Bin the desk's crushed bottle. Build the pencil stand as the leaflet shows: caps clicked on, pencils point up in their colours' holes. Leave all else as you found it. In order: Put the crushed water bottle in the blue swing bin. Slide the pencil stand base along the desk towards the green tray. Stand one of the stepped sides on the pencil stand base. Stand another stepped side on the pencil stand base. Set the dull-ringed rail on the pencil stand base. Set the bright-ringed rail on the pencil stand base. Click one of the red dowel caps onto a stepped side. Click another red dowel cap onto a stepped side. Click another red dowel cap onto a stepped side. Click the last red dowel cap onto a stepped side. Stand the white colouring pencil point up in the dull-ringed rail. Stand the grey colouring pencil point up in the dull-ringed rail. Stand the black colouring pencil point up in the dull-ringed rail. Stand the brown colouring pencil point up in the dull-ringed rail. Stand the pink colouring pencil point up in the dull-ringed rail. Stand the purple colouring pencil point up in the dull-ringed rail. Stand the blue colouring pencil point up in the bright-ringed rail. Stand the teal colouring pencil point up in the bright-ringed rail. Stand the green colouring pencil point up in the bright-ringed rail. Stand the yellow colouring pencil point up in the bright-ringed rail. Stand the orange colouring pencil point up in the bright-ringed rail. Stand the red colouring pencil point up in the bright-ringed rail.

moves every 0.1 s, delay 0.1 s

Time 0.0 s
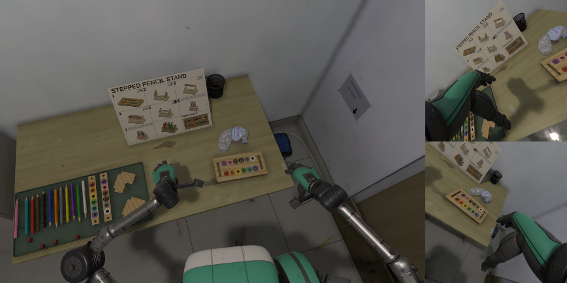C565 R578741322500600500472500596096t515488623i521606624m504606625r487607622l472604602e633691228 L467745326501600500527500404096t515512623i521394624m504394625r487393622l472396602e407726256

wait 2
Ri501500500r500489501l500498501
Ri502500500m501500500r500458494l502476507
Rm502500500r502436467l506446496
Rm502500500r503448447l507438468
Ri501500500r502476456l504462454
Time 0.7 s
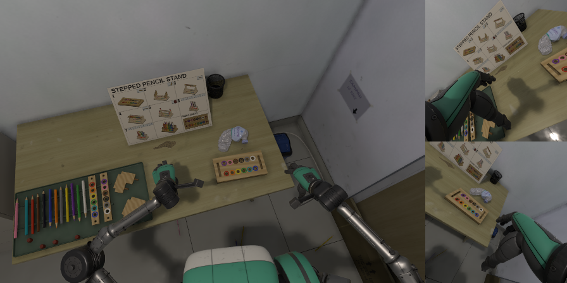C565 R578741322500600500472500596096t515488623i523605624m505606625r488551604l476564606e633691228 L467745326501600500527500404096t515512623i521394624m504394625r488393622l472396602e407726256

Rl502488462
Rl500500484
Rr500501495l501500494
Rr500500498
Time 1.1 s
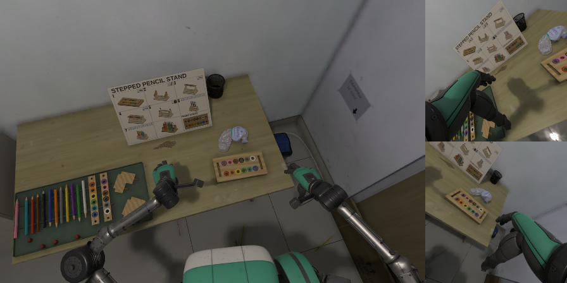C565 R578741322500600500472500596096t515488623i524605624m506606625r490540571l479539562e633691228 L467745326500600500527500404096t515512623i521394624m504394625r487393622l472396602e407726256

R500500502501499500500r500500498
R500501505501497499500r500500498e504505507
R500502508502495498500r500500498e507509512
R499503512503493497500e509513516
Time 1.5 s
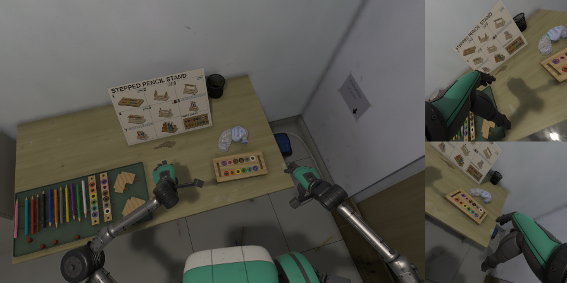C565 R578741323501600501470499595096t515488623i524605624m506606625r490540567l479539559e635693231 L467745327501600500527500404096t515512623i521394624m504394625r488393622l472396602e407727256

R499504516505491497500e510516520 L500499499
R498507519505490496500e511520524
R496507522506489495500e511523528
R494510525507487495500e510527532
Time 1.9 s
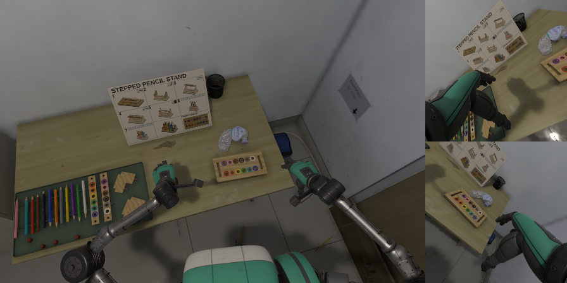C565 R578743331506600508457495590096t515488623i524605624m506606625r490540566l479539559e639701241 L467745326501600500527500404096t515512623i521394624m504394625r488393622l472396602e407727256

R492512529508486494500e509530534
R489514531509486494500e505533537
R485517532509486493500e502537539
R481518533510486493500e498541540
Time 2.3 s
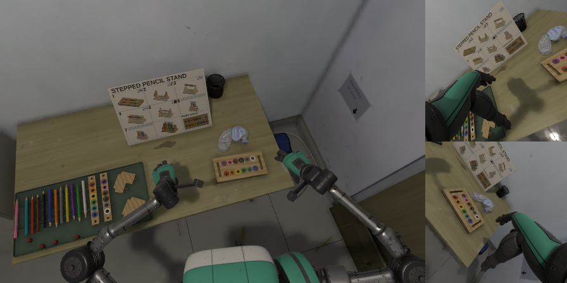C565 R575748342511598519442491581096t515488623i524605624m506606625r490540566l479539559e642711252 L467745326500600500527500404096t515512623i521394624m504394625r488393622l472396602e407727256

R477519533510486492500
R473520532511486492500
R469522530511487492500
R464521528511487492500
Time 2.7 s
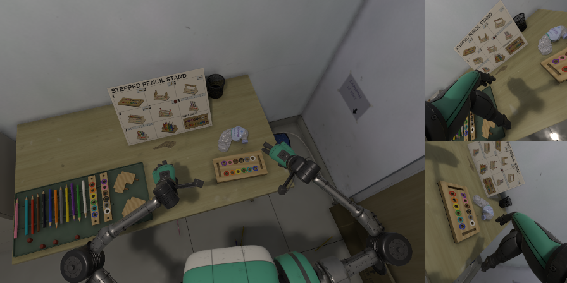C565 R565758359516592536424488564096t515488623i524605624m506606625r490540566l479539559e637733274 L467745326500600500527500404096t515512623i521394624m504394625r488393622l472396602e407726256

R461520525511487492500
R458519522511488492500
R456518518511489492500e467536527
R455515514511490492500e465535523
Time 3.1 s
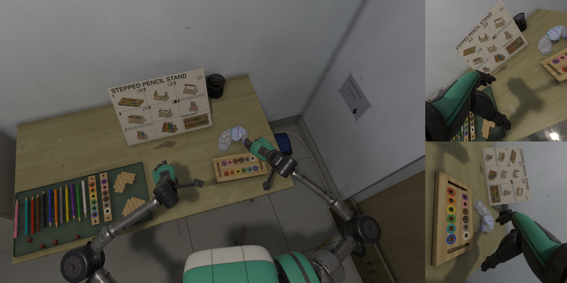C565 R548766370519583552412490547096t515488623i524605624m506606625r490540566l479539559e624749287 L467745326500600500527500404096t515512623i521394624m504394625r488393622l472396602e407726256

R456513510510491493500e465531519
R458510506509492493500e466526516
R460508504508492494500e467523512
R463505502508493495500e470519509
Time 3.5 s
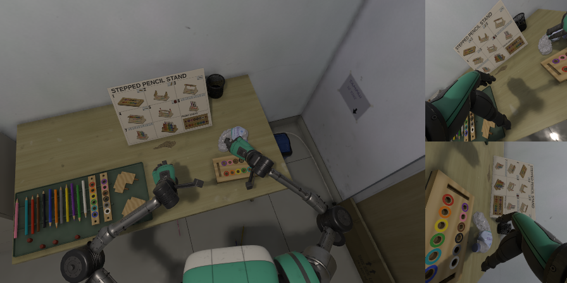C565 R530771375520573565406495535096t515488623i524605624m506606625r490540566l479539559e610760295 L467745326500600500527500404096t515512623i521394624m504394625r488393622l472396602e407726256

R468504500507494495500e474515507
R474503499506496496500e478512505
R480501499504497497500e483509503
R486501498503497498500e488506502
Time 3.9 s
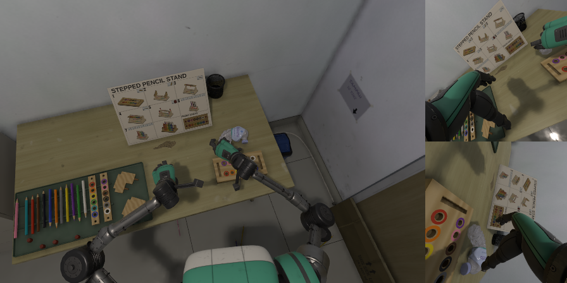C565 R518773376520567572404499528096t515488623i524605624m506606625r490540566l479539559e602765297 L467745326500600500527500404096t515512623i521394624m504394625r488393622l472396602e407726256

R492500498
hold
hold
hold
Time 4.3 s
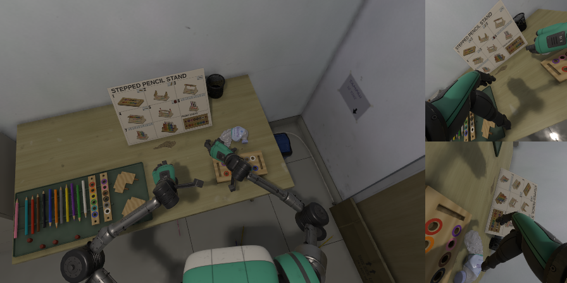C565 R514773376519564574403500525096t515488623i524605624m506606625r490540566l479539559e598767298 L467745326501600500527500404096t515512623i521394624m504394625r488393622l472396602e407726256

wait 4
R502507504t500503501i500494501m500497500
R504517508t500509501i500488501m500491500
R506526512499501500500t500512501i500486501m500488500
R506528514t500512500i500489500m500488500
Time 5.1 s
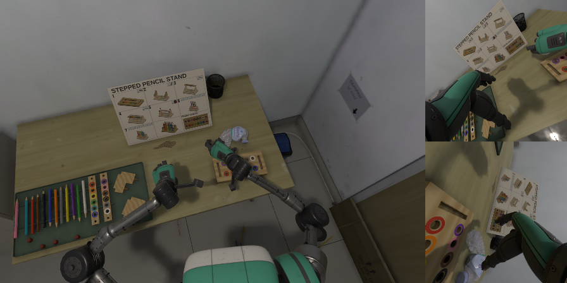C565 R515777377519564574403500525095t515491624i524599625m506603625r490540566l479539559e599767297 L467745326501600500527500404096t515512623i521394624m504394625r488393622l472396602e407726256

R504524511t500506500i500496500m500495500
R502518507t500505500i500498500m500495500
R502514505t500504500m500499500
R502513504t500508500i500497500m500497500r500501498l500501499
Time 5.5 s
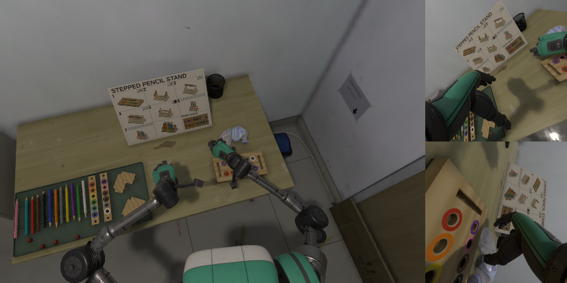C565 R517788382520565573404500526072t515503624i524589626m506591625r490540566l479539559e599770295 L467745326501600500527500404096t515512623i521394624m504394625r488393622l472396602e407726256

R501509503t500501500i500501500m501500500r500501500l500500501
R500506502i500500499m500498500l500500501
Ri500501500m500498500r500500501
Rt500499500
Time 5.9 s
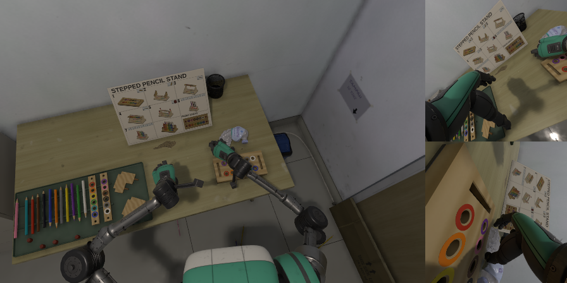C565 R517791384520565573403500526068t515506624i524589625m506590625r490541566l479539560e598771295 L467745326501600500527500404096t515512623i521394624m504394625r488393622l472396602e407726256

Rt500503500i500496500m500498500
Rt500505500i500495500m500495500
Rt500505500i500495500m500495500
Rt500505500i500495500m500495500
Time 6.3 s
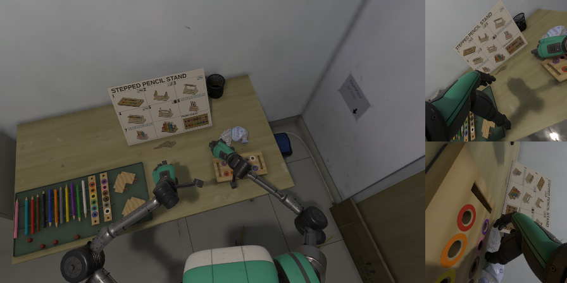C565 R517791384520565573403500526060t515509624i524584625m506585625r490540566l479539560e598771294 L467745326501600500527500404096t515512623i521394624m504394625r488393622l472396602e407726256

Rt500504500i500495500m500495500
Rt500504500i500495500m500495500
Rt500504500i500495500m500495500
Rt500504500i500495500m500495500
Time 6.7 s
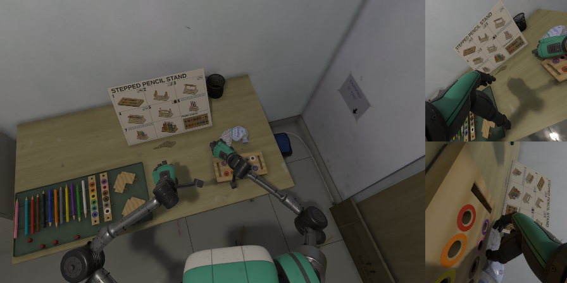C565 R517791384520565573403500526051t515513624i524579625m506579625r490540566l479539560e598771294 L467745326501600500527500404096t515512623i521394624m504394625r488393622l472396602e407726256

Rt500499500i501500500m500495500
Ri500501500m500498500
Rt500505500i500498500r500500499l500500499
Rt501511499i499495499m500498499r500500497l500500498
Rt501514498i499493499m500496498l501500497
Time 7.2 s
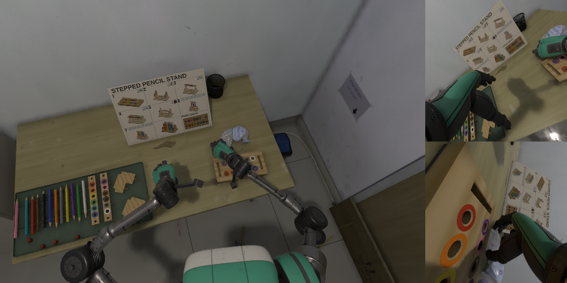C565 R517791384520565573403500526048t515514625i524578625m506577626r490540565l478539559e598771294 L467745326501600500527500404096t515512623i521394624m504394625r488393622l472396602e407726256

Ri499494499m500495498r500500497l501501497
Ri499493500m500494499r500500497
Ri499493499r500500497l501501498
Rr500500497l500500498
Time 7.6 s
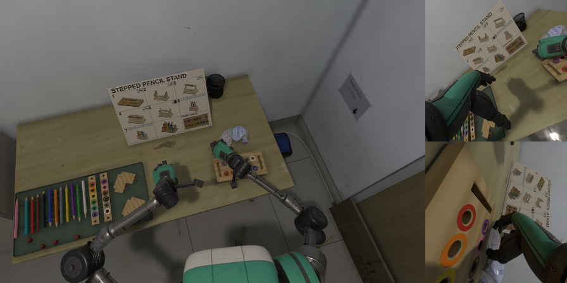C565 R517791384520565573403500526047t515515624i524577626m506576625r490540562l479540556e598771294 L467745326501600500527500404096t515512623i521394624m504394625r488393622l472396602e407726256

R500498500r500500497l500500498
R500490500
R500481499t500512499r500501497l500501498
R501471499
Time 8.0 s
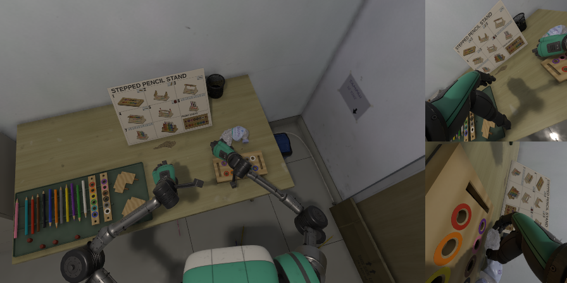C565 R517788384520565573403500526047t515515624i524577625m506576625r490541559l479540553e598770295 L467745326501600500527500404096t515512623i521394624m504394625r488393622l472396602e407726256

R502465499
R506463498502502501500r500501499l500501498
R511467496503505503500
R523478493506510506500
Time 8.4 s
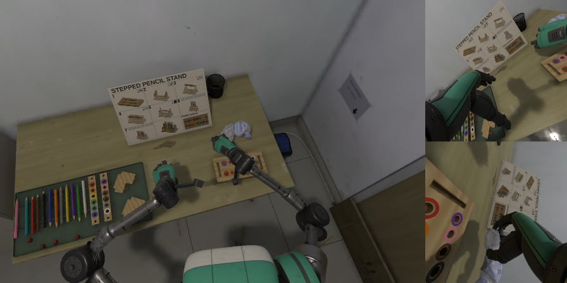C565 R520773383521564574404497529047t515515624i524577625m506576625r490542557l478542551e600766297 L467745326501600500527500404096t515512623i521394624m504394625r488393622l472396602e407726256

R531488490508513509500r499501499
R530495489508512509500
R524497491507509507500
R515499495505506504500
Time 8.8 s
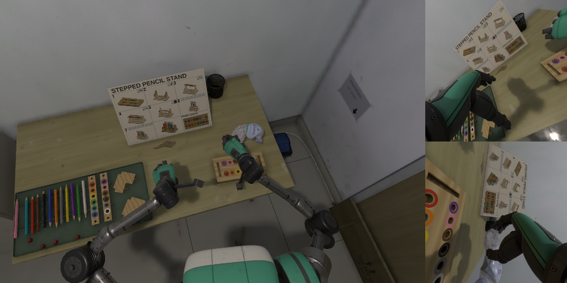C565 R532770379526558577411482543046t515515624i524577625m506576625r489543556l478542551e609769289 L467745326501600500527500404096t515512623i521394624m504394625r488393622l472396602e407727256

R508500497503504502500
R504499499
R502499499500501500500
R501499499
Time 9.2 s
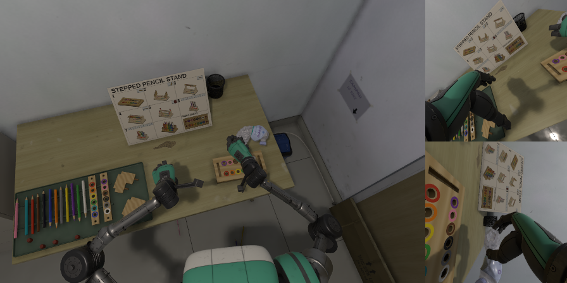C565 R534770378528557578413480546046t515515624i524577625m506576625r489543556l478542551e610770287 L467745326501600500527500404096t515512623i521394624m504394625r488393622l472396602e407727256

hold
hold
R512499495504505504500
R527498491507511508500
R540497487511516512500
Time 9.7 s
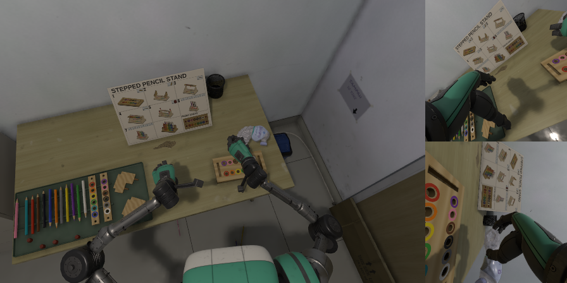C565 R537770377529555578417475549046t515515624i524577625m506576625r489543556l478542551e613771283 L467745327501600500527500404096t515512623i521394624m504394625r487393622l472396602e407727256

R548495485513519514500
R552495483514521515500e519510461
R552495483514522515500e513511462
R552495483515522515500e507513463
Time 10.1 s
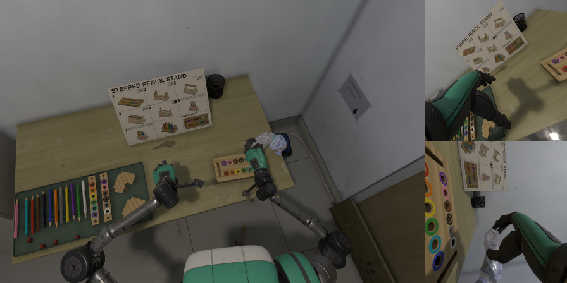C565 R558768370540548578439450562046t515515624i524577625m506576625r489543556l478542551e621775267 L467745326501600500527500404096t515512623i521394624m504394625r487393622l472396602e407726256

R553495484515522515500e502515464
R553495484514522515500e497515466
R553495484514523515500e493515470
R553495484515523515500e491514474
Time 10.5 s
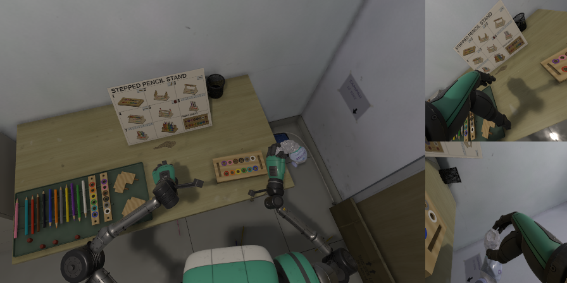C565 R580765363553542573472427563046t515515624i524577625m506576625r489543556l478542551e621781253 L467745326501600500527500404096t515512623i521394624m504394625r487393622l472396602e407726256

R553496484515523515500e489514478
R553495484514522515500
R553495484514522516500
R551499484514522516500
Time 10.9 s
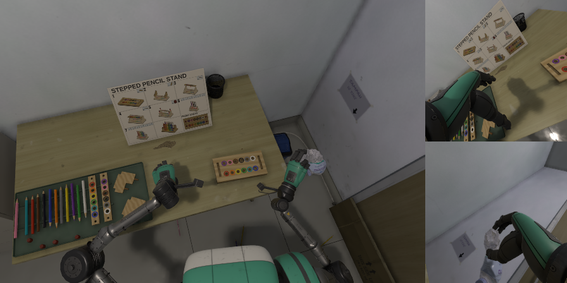C565 R602763356566541563508413549046t515515624i524577625m506576625r489543556l478542551e616786244 L467745326501600500527500404096t515512623i521394624m504394625r488393622l472396602e407726256

R548504484514522517500e482513494
R544511482514521517500e482513496
R539517481514520518500e479514496
R533526479513519520500e475515494
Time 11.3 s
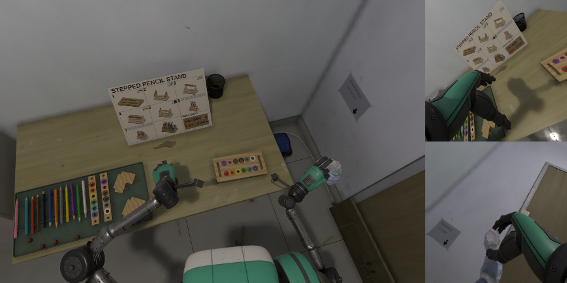C565 R622766348572546552540411523047t515515624i524577625m506576625r489543556l478542551e609792241 L467745326501600500527500404096t515512623i521394624m504394625r487393622l472396602e407727256

R528532478513518521500e474513493
R522541477513517521500e472512490
R518548476513516522500e471512488
R514553476513515522500e471510486
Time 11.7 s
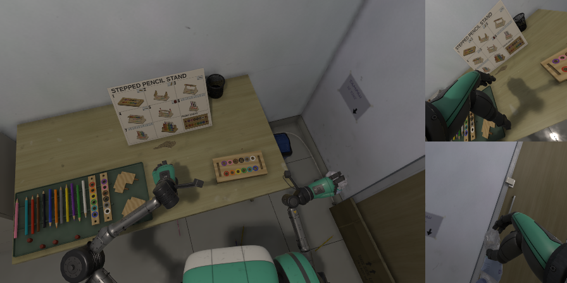C565 R632781338569557544567426493047t515515624i524577625m506576625r489543556l478542551e598796237 L467745326500600500527500404096t515512623i521394624m504394625r488393622l472396602e407726256

R513555475513515522500e481506486
R512555475514515523500e495500486
R513555474514514523500e500498485
R512555474513514522500e502497484
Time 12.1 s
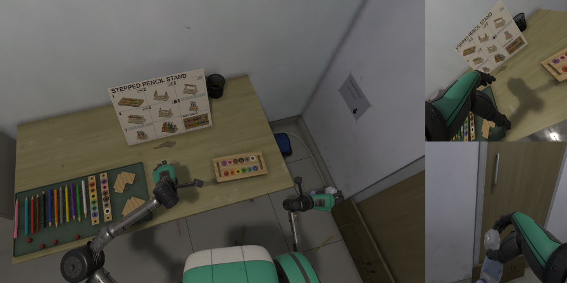C565 R637802329559568544581450468047t515515624i524577625m506576625r489543556l478542551e593798232 L467745326501600500527500404096t515512623i521394624m504394625r488393622l472396602e407727256

R512554474512514522500e505495484
R510545478511512519500e506495486
R508535483509509515500t502513499e505495489
R505523489505506510500e506496493
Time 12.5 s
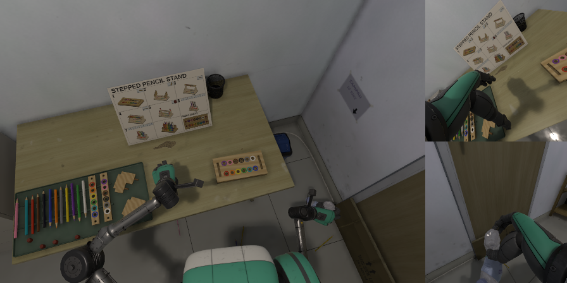C565 R641826318546575548581486444047t515515624i524577625m506576625r489543556l478542551e595796224 L467745326501600500527500404096t515512623i521394624m504394625r488393622l472396602e407726256

R503512494503503506500e506497497
R501505498e504499499
Re502500500
hold
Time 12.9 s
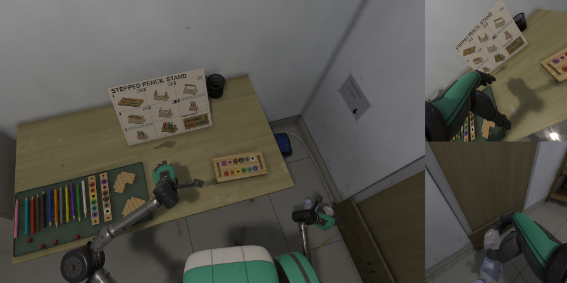C565 R642831316542576549580495440046t515515625i524577625m506576625r489543556l478542551e597795223 L467745326501600500527500404096t515512623i521394624m504394625r488393622l472396602e407727256

hold
B500497502
B498488508
B496476516
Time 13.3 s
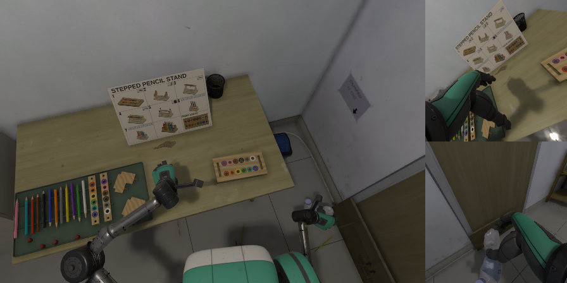C565 R642831317542576549580495440046t515515625i524577625m506576625r489543556l478542551e598795224 L467745326501600500528500404096t515512623i521394624m504394625r487393622l472396602e408727255

B495464523
B494455529
R502501500 B494449533
B494448534
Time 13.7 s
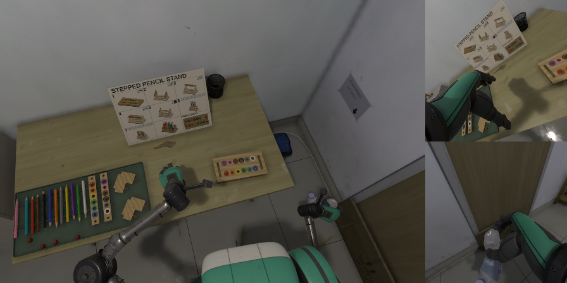C565 R651831329537576552585495447046t515515625i524577625m506576625r489543556l478542551e614795232 L476745324501600500536500407096t515512623i521394624m504394625r487393622l472396602e422727249

Rt500512498 B494451532
B494457529
B496466523
B497478515
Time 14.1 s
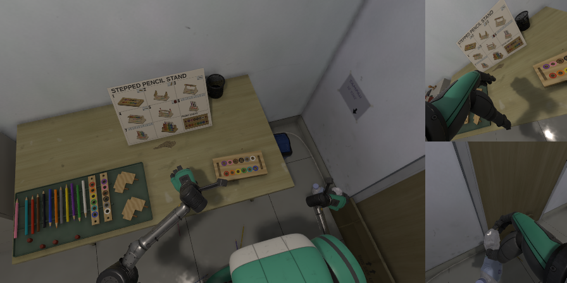C565 R659831342533577555589495454046t515515624i524577625m506576625r489543556l478542551e630795243 L485744323500600500543500410096t515512623i521394624m504394625r488393622l472396602e437727243

B499490506
B500495505
B500490510
B499480519
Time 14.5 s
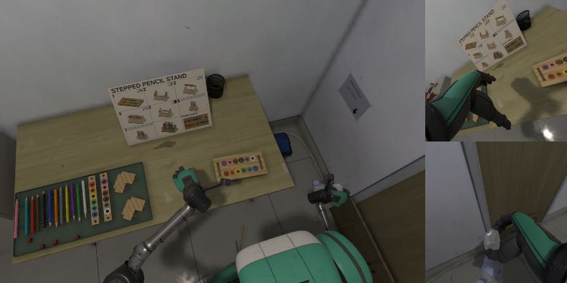C565 R659831346532576556590495457046t515515624i524577625m506576625r489543556l478542551e633795246 L484745322501600500546500411096t515512623i521394624m504394625r487393622l472396602e440727241

B499470527
B500462535
B500456541
B500450547
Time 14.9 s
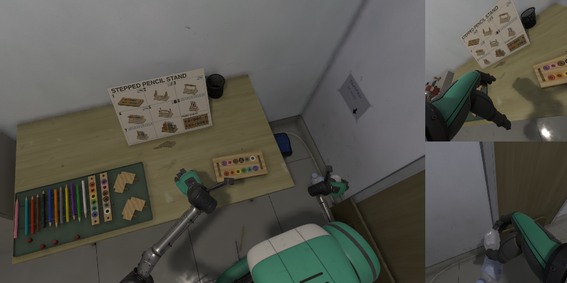C565 R659831361526576559594495465046t515515624i524577625m506576625r489543556l478542551e643795259 L488745321500600501554500416096t515512623i521394624m504394625r488393622l472396602e451727236

B501445552
B501441556
B501438558
B501436560
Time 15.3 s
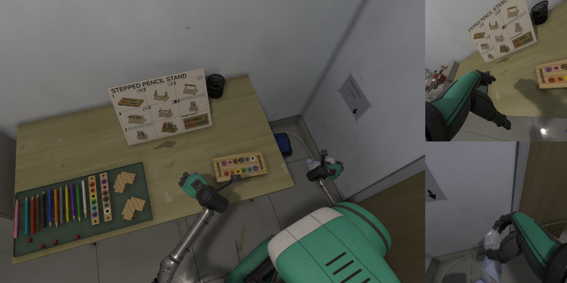C565 R656831383518576562598495479046t515515624i524577625m506576625r489543556l478542551e652795276 L493745319500600501565500424096t515512623i521394624m504394625r488393622l472396602e465727231

B502436561
B502436561
B501438559
B501441556
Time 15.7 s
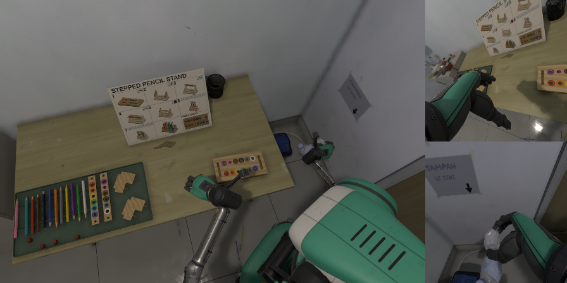C565 R647831413505577564600495499046t515515624i524577625m506576625r489543556l478542551e665795311 L499745318500600501579500439096t515512623i521394624m504394625r487393622l472396602e492727226

B500446551
B500450546
B500457541
B500463535
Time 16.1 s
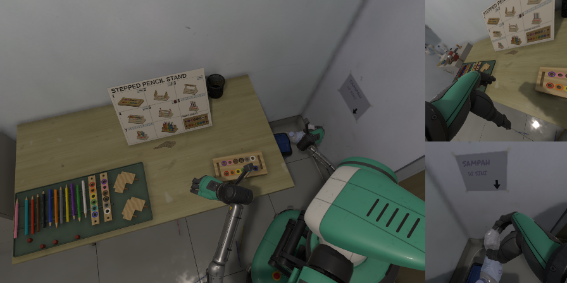C565 R637831433496577564599495512046t515515624i524577625m506576625r489543556l478542551e669795335 L504745318500600500587500450096t515512623i521394624m504394625r488393622l472396602e510727226

B500471527
B500479519
B500489511
hold
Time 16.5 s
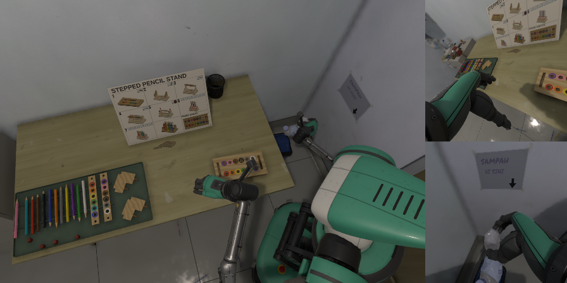C565 R632832441492577564598495518046t515515624i524577625m506576625r489543556l478542551e669795345 L506745319500600500590500456096t515512623i521394624m504394625r488393622l472396602e517727227

hold
hold
hold
hold
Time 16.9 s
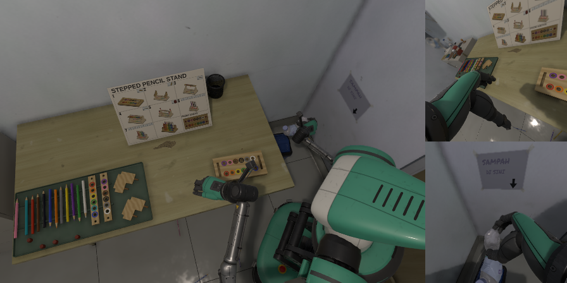C565 R631831441492576564598495519046t515515624i524577625m506576625r489543556l478542551e669795345 L505745318500600501590500456096t515512623i521394624m504394625r488393622l472396602e517727226

R500501500 L500502500
R501507499e500506500 L499508500e497519506
R501515499500500499500e500515500 L499517500500500499500e493537511
R501524500e500523500 L498526501e490549514
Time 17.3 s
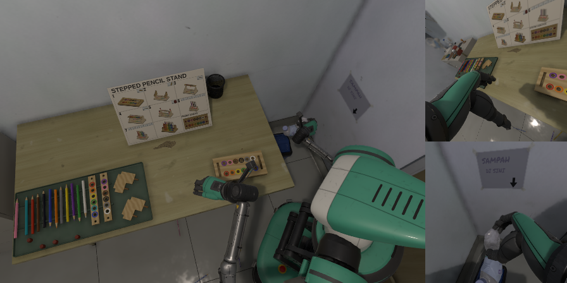C565 R632835440492577564598494519046t515515624i524577625m506576625r489543556l478542551e669797345 L505748318501600501590500455096t515512623i521394624m504394625r487393622l472396602e516734228

R500527501e499525500 L498529501e490550514
R500529500500500500500e498525499 L499529501499500500500e491549514
R500524499e499523499 L500524500e491542513
R500520499e499522500 L501520500e491537513
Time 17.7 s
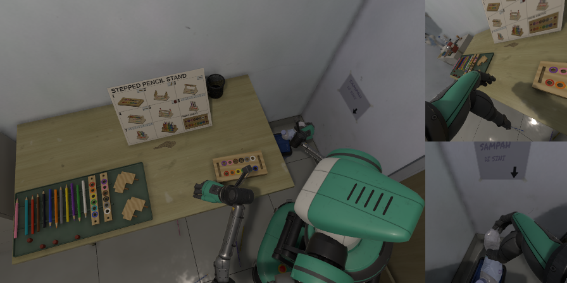C565 R632846441493577564598493519046t515515624i524577625m506576625r489543556l478542551e669808345 L505761319501600500590499456096t515512623i521394624m504394625r488393622l472396602e512754234

R500519500e500522500 L500519500e491535512
R500520500e499523500 L500519500e490530509
R500519500e500523500 L501518500e489522505
R500518500e500523500 L501516499e488515501
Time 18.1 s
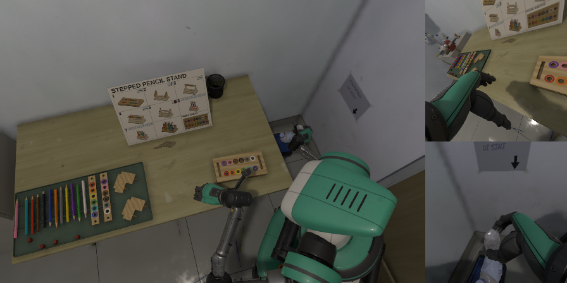C565 R632855441493577564598494519046t515515624i524577625m506576625r489543556l478542551e669817344 L505769319501600500590499456096t515512623i521394624m504394625r487393622l472396602e508767238

R500514500500500501500e500522501 L502512499501500501500e488512502
R499506501e500516501 L502504499e491507503
L502498499e496500502
R499497501501500501500
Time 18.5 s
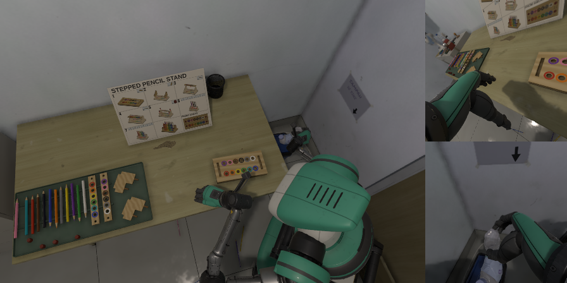C565 R631859441492577564598494519046t515515624i524577625m506576625r489543556l478542551e669824344 L505772318500600501590500456096t515512623i521394624m504394625r487393622l472396602e504771238

hold
hold
hold
R496510499 L500500500
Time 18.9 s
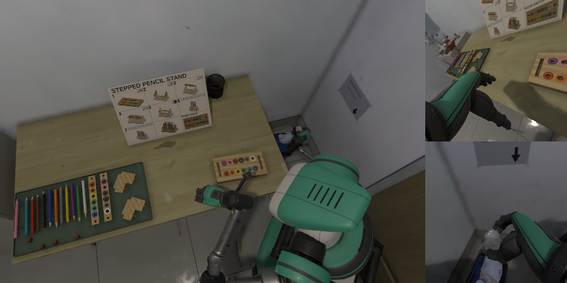C565 R631858441492576564598495518046t515515624i524577625m506576625r489543556l478542551e669824345 L505772318501600501590500456096t515512623i521394624m504394625r488393622l472396602e504770238

R491519498
R486528498499501499500
R484533498499502499500e484510507
R484536498e484509507
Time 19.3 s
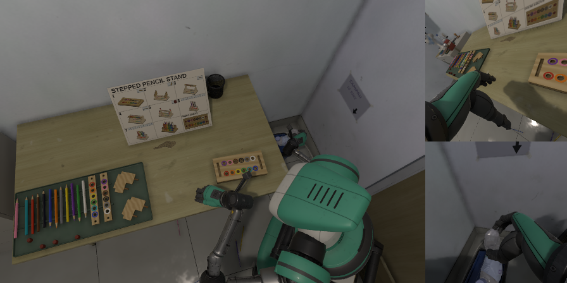C565 R626869440494577564598494517046t515515624i524577625m506576625r489543556l478542551e664827346 L505772318501600501590500456096t515512623i521394624m504394625r488393622l472396602e504770238

R487535498500501499500e485508505
R492534499e487507503
R496532499e490505502
R499531499
